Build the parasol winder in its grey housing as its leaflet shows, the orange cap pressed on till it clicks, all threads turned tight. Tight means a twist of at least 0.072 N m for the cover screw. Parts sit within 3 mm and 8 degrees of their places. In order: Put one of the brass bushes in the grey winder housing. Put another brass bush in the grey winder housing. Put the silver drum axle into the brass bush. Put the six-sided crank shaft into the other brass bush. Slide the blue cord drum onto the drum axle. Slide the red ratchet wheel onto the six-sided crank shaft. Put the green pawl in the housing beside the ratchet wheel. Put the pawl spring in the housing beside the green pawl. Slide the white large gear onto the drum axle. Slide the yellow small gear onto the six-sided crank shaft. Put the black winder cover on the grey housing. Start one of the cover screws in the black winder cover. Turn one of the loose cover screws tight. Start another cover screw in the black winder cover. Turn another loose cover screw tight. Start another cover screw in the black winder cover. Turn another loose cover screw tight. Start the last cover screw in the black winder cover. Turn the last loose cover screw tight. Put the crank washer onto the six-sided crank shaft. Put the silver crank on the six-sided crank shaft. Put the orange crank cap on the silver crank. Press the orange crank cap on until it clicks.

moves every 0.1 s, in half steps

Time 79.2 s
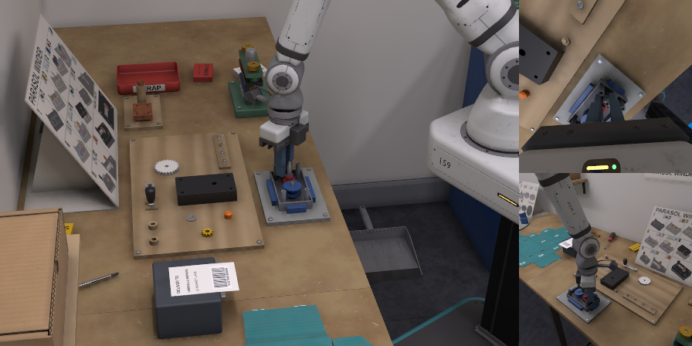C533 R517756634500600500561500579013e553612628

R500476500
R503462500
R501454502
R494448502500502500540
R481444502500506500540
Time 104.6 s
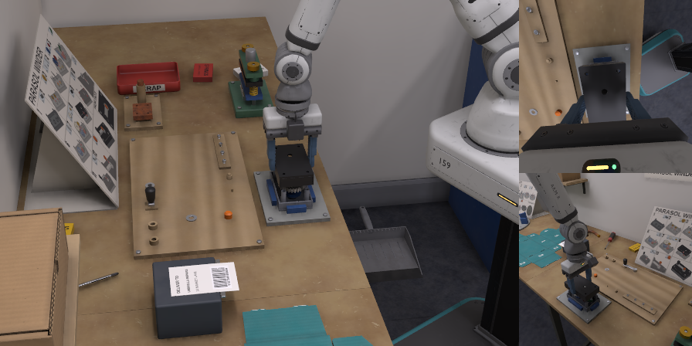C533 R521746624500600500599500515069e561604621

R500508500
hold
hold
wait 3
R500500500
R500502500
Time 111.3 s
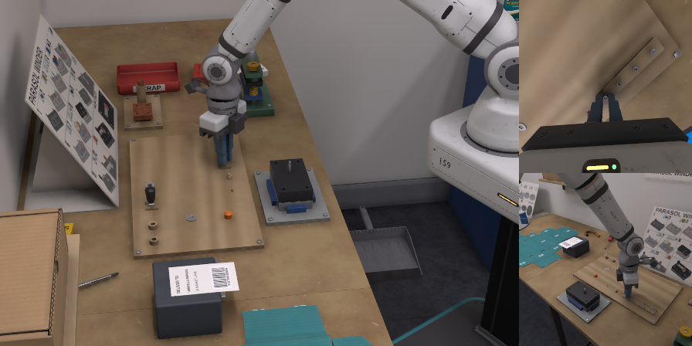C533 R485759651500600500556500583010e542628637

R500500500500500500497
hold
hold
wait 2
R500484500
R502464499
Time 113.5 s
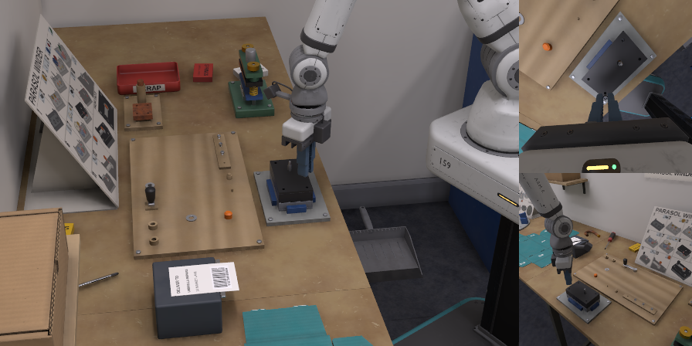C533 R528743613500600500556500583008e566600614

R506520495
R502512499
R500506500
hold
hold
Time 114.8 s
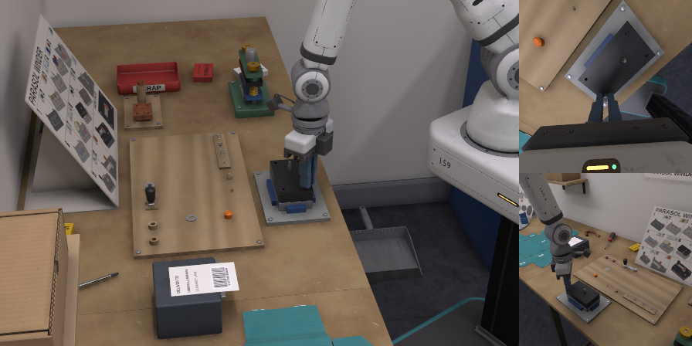C533 R529749612500600500556500583008e561603614

R500508500
hold
hold
hold
R498500501500534500500
R498500501500570500500
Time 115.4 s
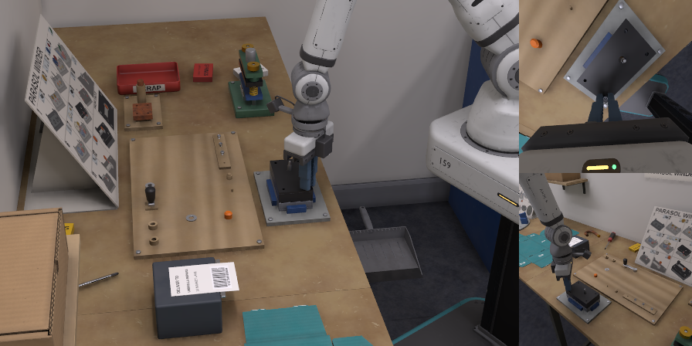C533 R529750612500600500563500578008e560604614

R498500501501592502500
R498500501501604502500
R498500501500610500500
R498502501502612499500
R498502501502610499500
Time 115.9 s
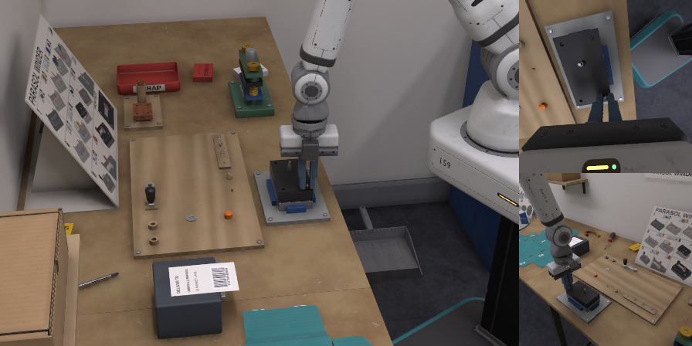C533 R529750612500600500600500494008e560604614

R498500501503610500500
R498500501501610502500
R498500501501610502500
R498500501500610500500
R498500501500610500500
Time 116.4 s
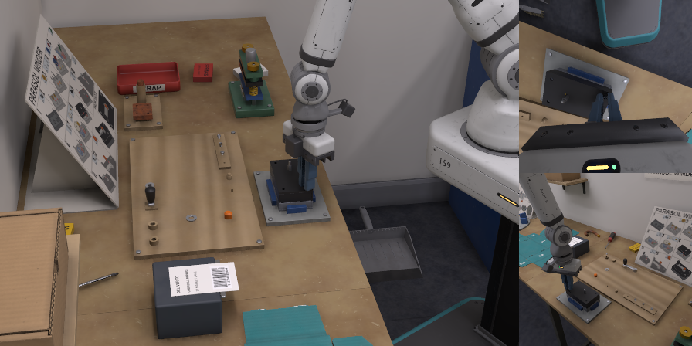C533 R528750612500600500547500412008e560604614

R500500503500610500500
R500500503502610499500
R500500503502610499500
R500502503501610502500
R500500503501610502500
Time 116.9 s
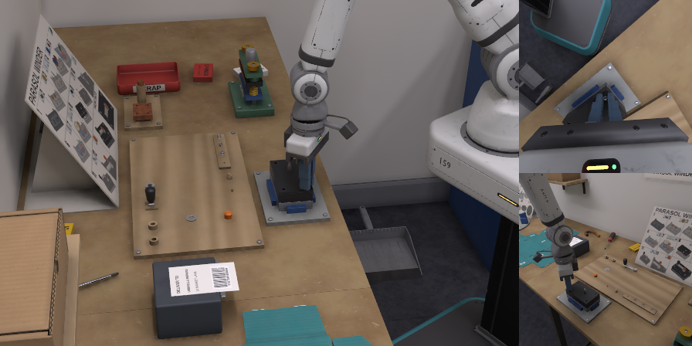C533 R528750613500600500449500414008e560604614

R501500502500610500500
R501500502502610499500
R501500502503610500500
R500500500501610502500
R500500500500610500500
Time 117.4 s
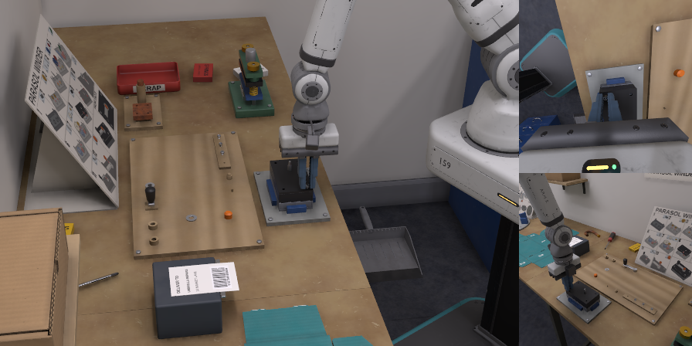C533 R529750613500600500400500499008e560604614

R500500500500610500500
R500500500501610502500
R500500500501608502500
R500500500500606500500
R500500500500590500500
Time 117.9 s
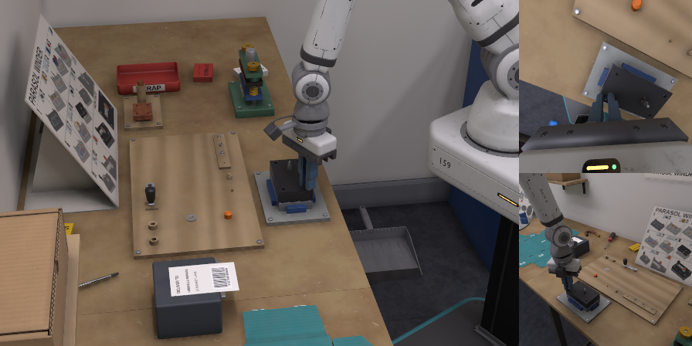C533 R529750613500600500446500584008e560604614

R500500500502568499505
R500500500502536499500
R500500500500512500500
hold
R501500502
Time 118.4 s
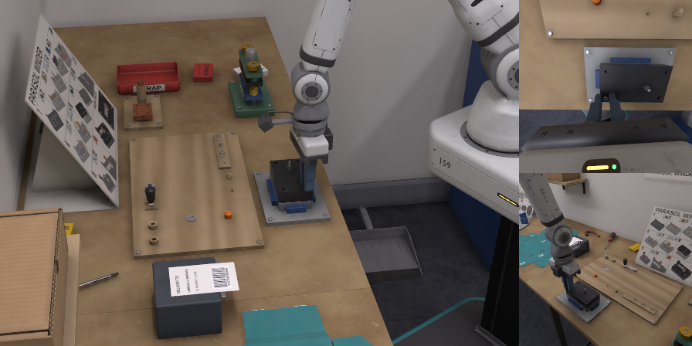C533 R529750613500600500475500597013e560604614

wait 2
R500500500
hold
R500500500500494500500
R500500500500466500500
R500500500500434500500
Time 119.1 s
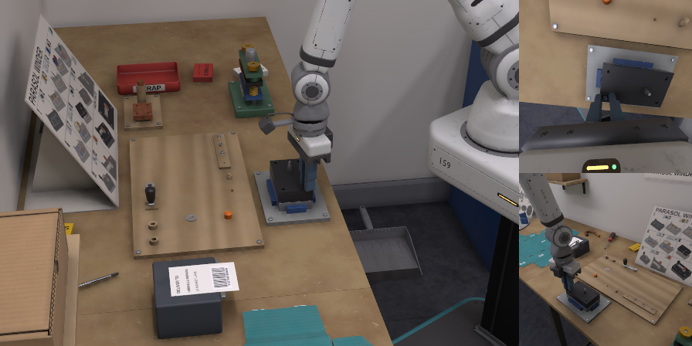C533 R529750613500600500459500591013e560604614

R500498500500410500500
R500498500500396500500
R500498500500390500500
R500500500497390500500
R500500500497390500500
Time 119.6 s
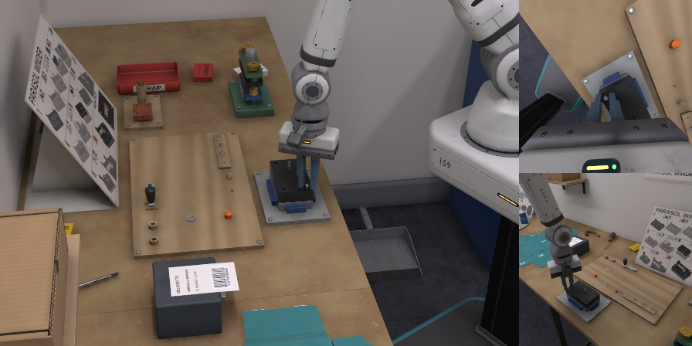C533 R529750613500600500402500517013e560604614

R500500500500390500500
R500500500500390500500
R500500500500390500500
R500500500499390498500
R500498500499390498500
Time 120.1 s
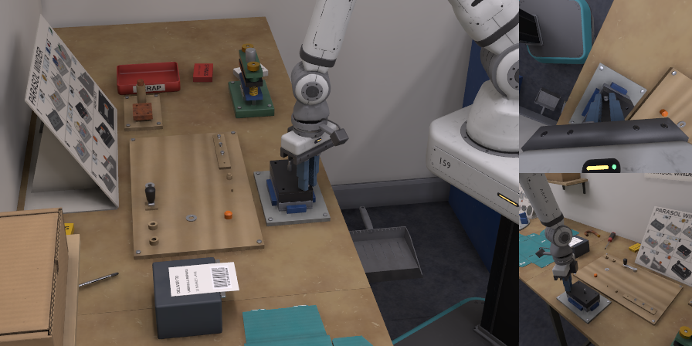C533 R529750613500600500434500425013e560604614

R500498500500390500500
R500500500498390501500
R500500500500390500500
R500500500500392500500
R500500500499392498500
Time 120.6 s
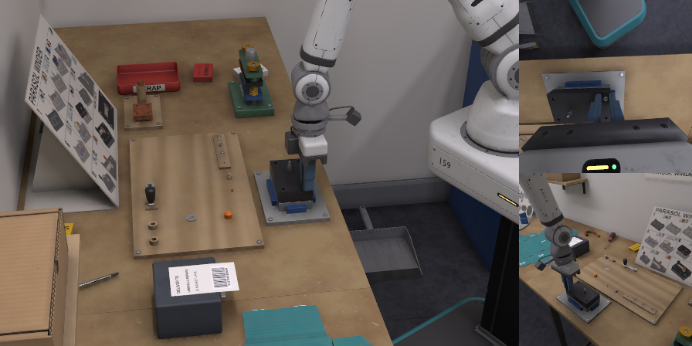C533 R529750613500600500529500404013e560604614

R500500500499390498500
R500500500500390500500
R500500500498390501500
R500498500498390501500
R500498500500390500500
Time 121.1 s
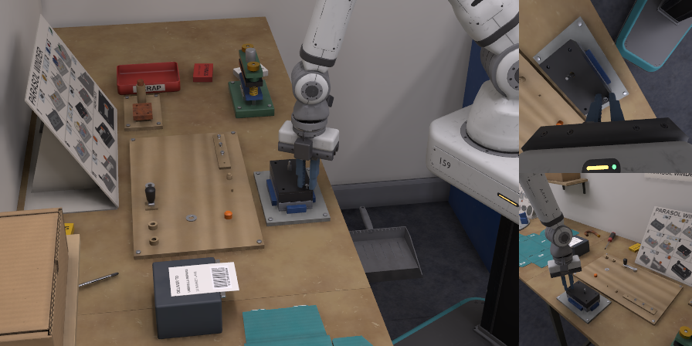C533 R529750613500600500597500476013e560604614

R500500500500390500500
R500500500500390500500
R501500502500390500500
R500500500500390500500
R500500500499390498500
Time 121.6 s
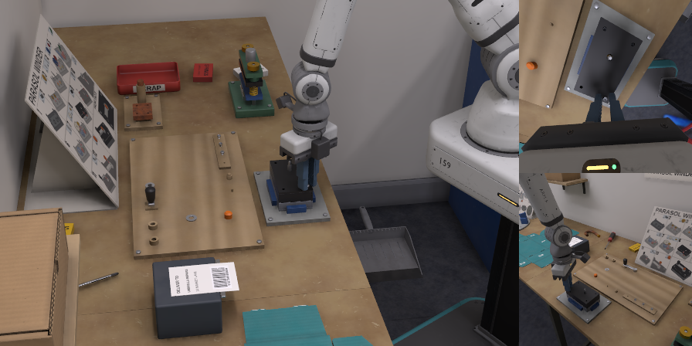C533 R529750613500600500571500570013e560604614

R500500500499394498500
R500500500498410501500
R500500500498432501500
R500500500500464500500
R500500500500488500500
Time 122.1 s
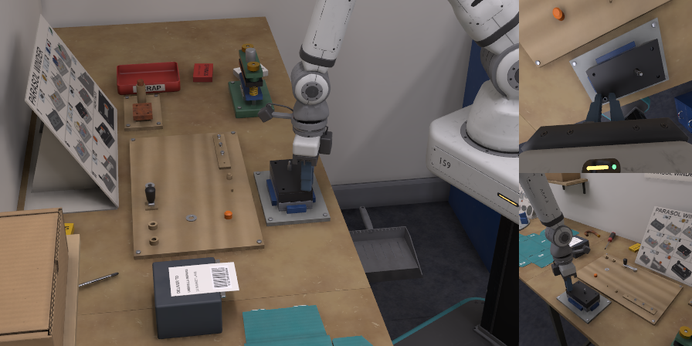C533 R529750613500600500517500598013e560604614

hold
R500500500500500500493
hold
R500500500
hold
hold
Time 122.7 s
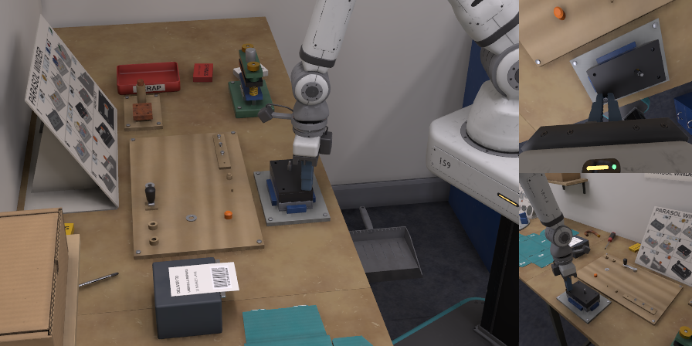C533 R529750613500600500517500599008e560604614

hold
R500500500500536500497
R500500500500572500497
R500500500500592500497
R500500500502602499500
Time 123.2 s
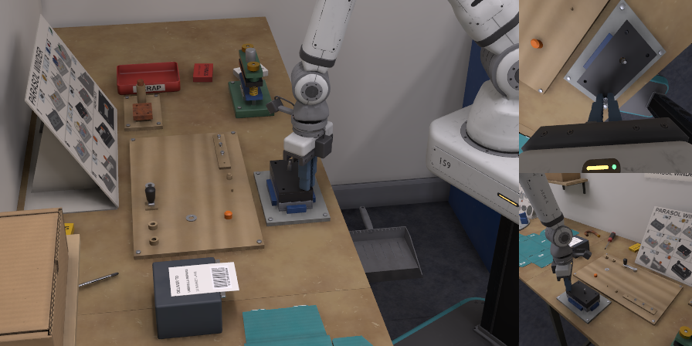C533 R529750613500600500565500576008e560604614

R500500500502608499500
R500500500501610502500
R500500500501610502500
R500500500500610500500
R500500500500610500500
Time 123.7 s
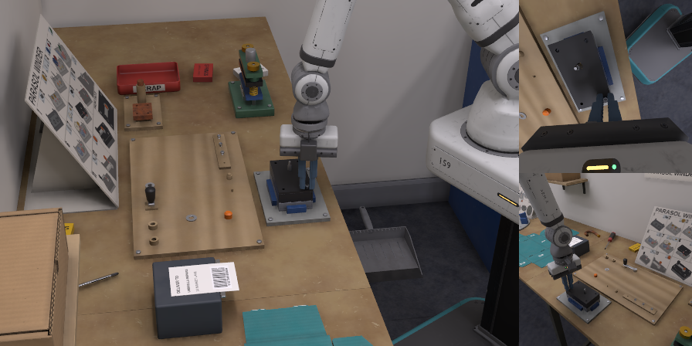C533 R529750613500600500599500484008e560604614

R500500500502610499500
R500500500502610499500
R500500500500610500500
R500500500501610502500
R500500500501610502500
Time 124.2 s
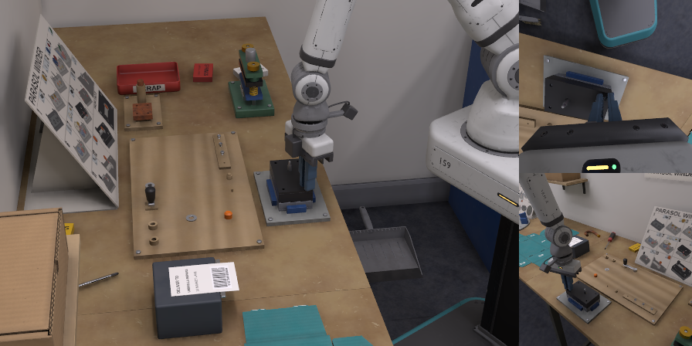C533 R529750613500600500538500407008e560604614

R500500500500610500500
R500500500500610500500
R498500501500610500500
R498500501500610500500
R498500501500610500500
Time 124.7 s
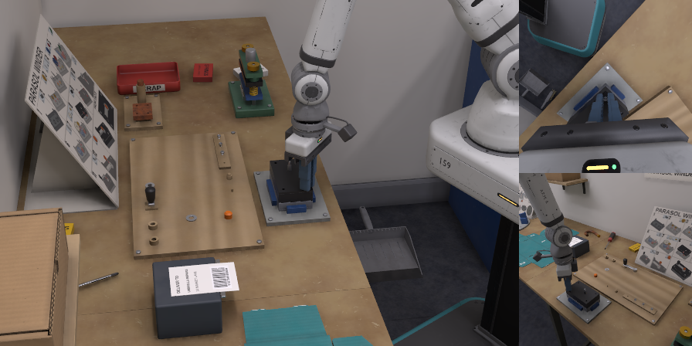C533 R529750612500600500441500420008e560604614

R500500503502610499500
R500500503502610499500
R498500501501610502500
R500500503501610502500
R500500503503610500500
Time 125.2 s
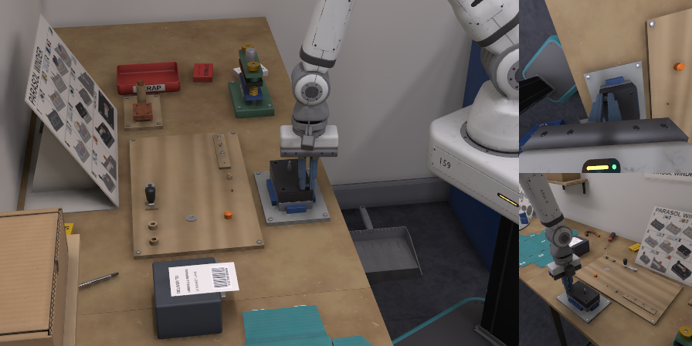C533 R529750612500600500400500509008e560604614

R500500503502610499500
R500500503500610500500
R501500502501610502500
R501500502503606500500
R501500502502590499500
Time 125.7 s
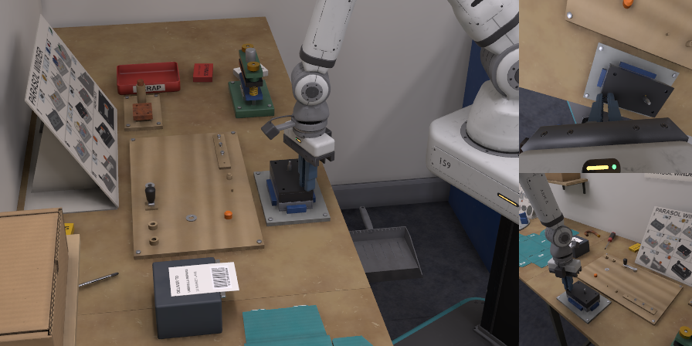C533 R529750613500600500453500588008e560604614

R500500500500568500506
R500500500500538500500
hold
hold
hold
hold
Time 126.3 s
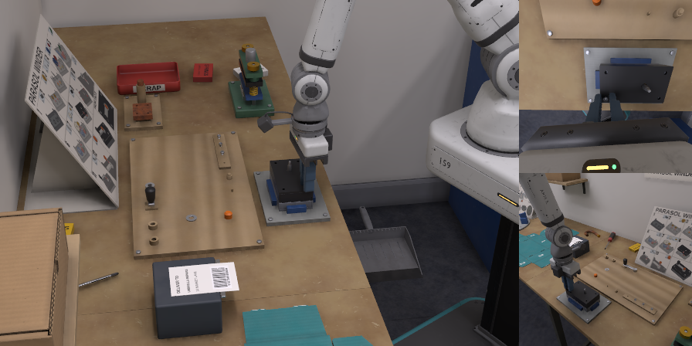C533 R529750613500600500476500597014e560604614

R500498500500466500500
R500498500500430500500
R500498500500406500500
R500498500500396500500
R500500500500392500500
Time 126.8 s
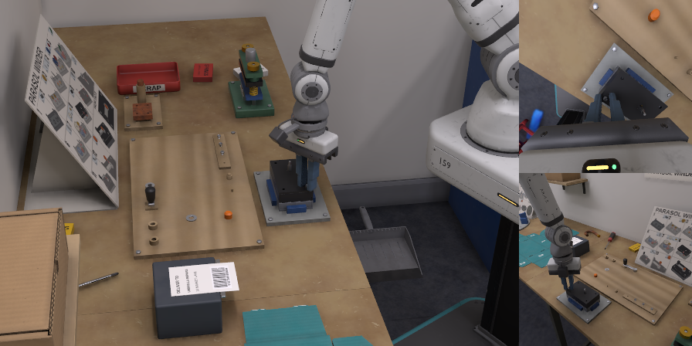C533 R529750613500600500417500555014e560604614

R501500502498390501500
R501500502497390500500
R500498500499390498500
R500500500500390500500
R500500500500390500500
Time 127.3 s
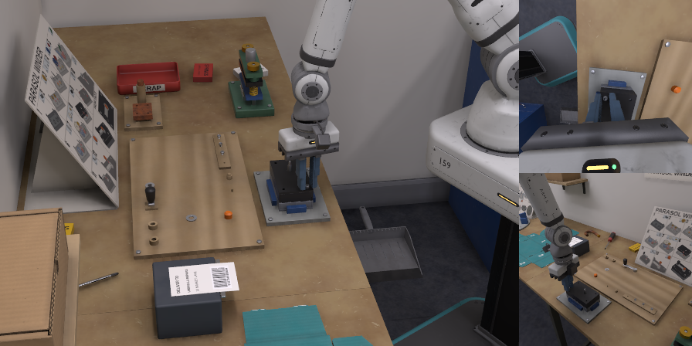C533 R529750613500600500410500457014e560604614

R500500500500390500500
R500500500500390500500
R500500500499390498500
R500498500499390498500
R500498500500390500500
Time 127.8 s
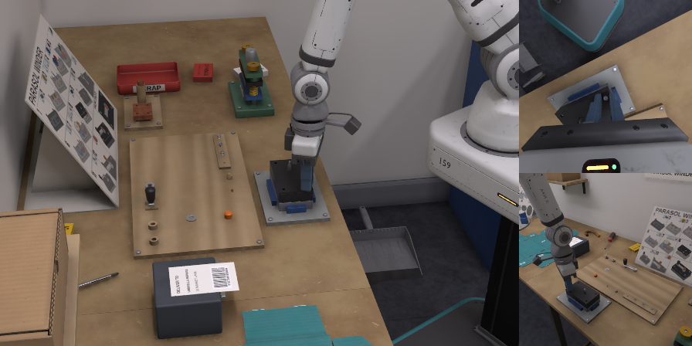C533 R529750613500600500489500401014e560604614

R500500500500390500500
R500500500499390498500
R500500500499390498500
R500500500498390501500
R500500500498390501500
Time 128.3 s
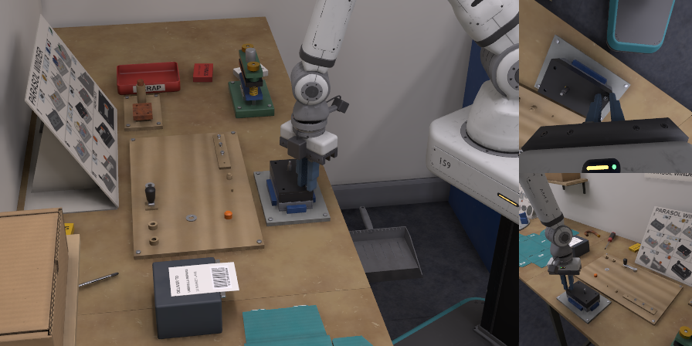C533 R529750613500600500580500439014e560604614

R500498500500392500500
R500498500500392500500
R500500500500390500500
R501500502500390500500
R500500500499390498500
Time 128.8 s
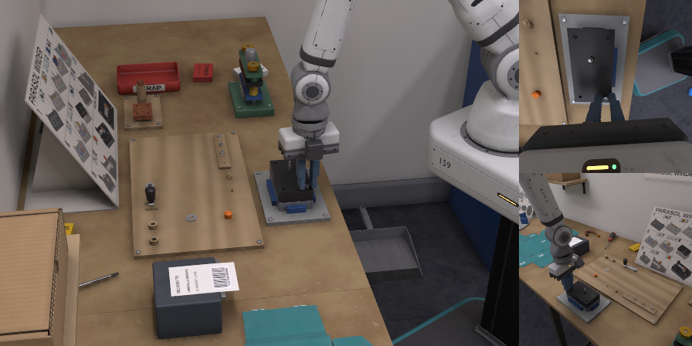C533 R529750613500600500593500536014e560604614

R500500500499390498500
R500500500498390501500
R500500500498394501500
R500500500500410500500
R500500500500432500492
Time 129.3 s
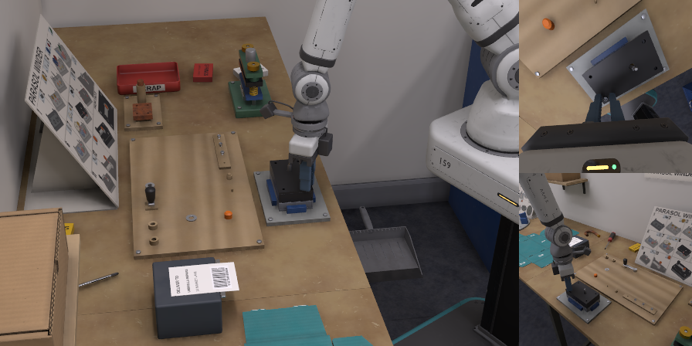C533 R529750613500600500528500596014e560604614

R500500500500462500500
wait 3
R500500500500500500497
R500500500500500500497
R500500500500500500497
hold
R500500500500506500500
